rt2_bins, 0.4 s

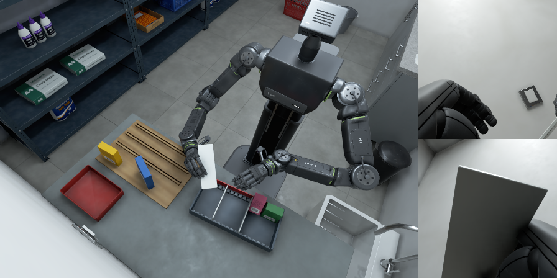R 588 -113 263, 44 87 -23, 50 -3 86, 0, tips 8 31 104, 18 41 104, 3 45 106, -11 43 104, -23 40 92. L 553 3 273, 72 -52 -47, -54 1 -84, 22, tips 13 -22 105, 18 -57 106, 3 -57 106, -10 -57 102, -23 -59 92. Base. Camera 968 83 1121, -50 -25 -83, -53 84 6

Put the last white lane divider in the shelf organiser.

0 128 121 121 137 132 122 255 129 127 129 129 129 128 128 128 128 128 128 128 128 128 128 117 88 123 112 109 131 185 128 128 128 128 128 128 128 128 128 128 128 128 128 128 128 128 128 128
